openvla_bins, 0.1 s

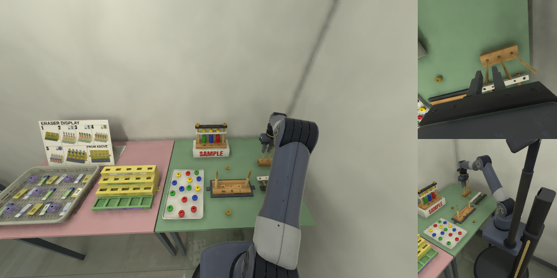R 350 71 854, -1 76 65, 100 -2 3, 24. Base. Camera 739, 0 -76 -65

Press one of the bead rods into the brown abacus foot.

128 128 128 129 128 128 0 128 128 128
